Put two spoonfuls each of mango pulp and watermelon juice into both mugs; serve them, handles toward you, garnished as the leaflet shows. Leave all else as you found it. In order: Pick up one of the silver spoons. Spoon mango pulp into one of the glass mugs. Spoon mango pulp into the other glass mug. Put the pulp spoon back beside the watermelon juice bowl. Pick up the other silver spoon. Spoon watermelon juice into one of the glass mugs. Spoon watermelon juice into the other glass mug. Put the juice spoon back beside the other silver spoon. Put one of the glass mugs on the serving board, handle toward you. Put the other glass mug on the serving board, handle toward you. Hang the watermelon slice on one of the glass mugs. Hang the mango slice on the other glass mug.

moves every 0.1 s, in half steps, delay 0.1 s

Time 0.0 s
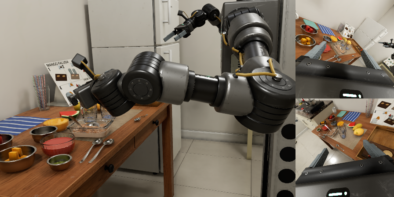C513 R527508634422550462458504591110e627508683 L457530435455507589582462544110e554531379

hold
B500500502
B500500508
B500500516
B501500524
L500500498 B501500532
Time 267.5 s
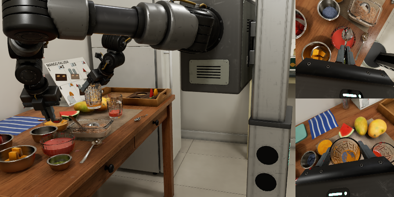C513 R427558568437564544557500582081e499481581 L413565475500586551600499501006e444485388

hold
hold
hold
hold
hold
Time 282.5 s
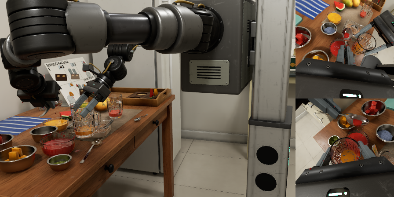C513 R433564484438565456442500582081e495493571 L415552473499563577600500501006e455493371

hold
hold
hold
hold
hold
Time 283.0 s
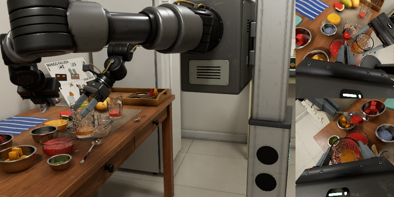C513 R433564485438565456442500582081e495493571 L416551473499563577600500501006e455492370

hold
hold
hold
hold
hold
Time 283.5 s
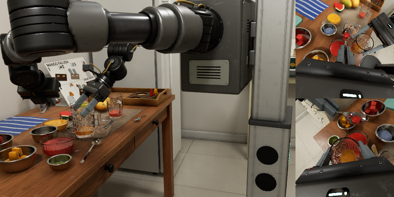C513 R433564485438565456442500582081e495493571 L416551473499563577600500501006e455492370

hold
hold
hold
hold
hold
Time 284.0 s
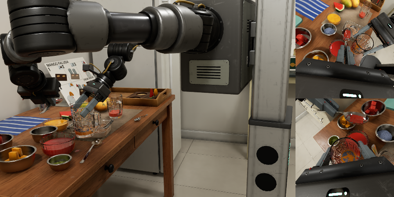C513 R433564485438565456442500582081e495493571 L416551473499563577600500501006e455492370

R484498500
R465498500
R445498499
R434496501
R428494502
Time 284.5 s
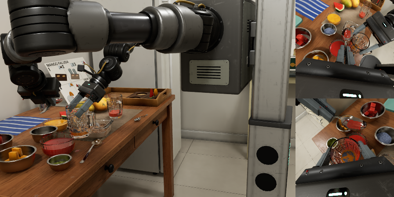C513 R429564485438565456442500582081e494494569 L416551473499563577600500501006e455492370

R432494501500500502500 L500498500499500498500
R444496501 L502492500492496490500
R459498501 L504486501482492479500
R479496501 L505484503476488472500
R493496503 L505482503473488467500
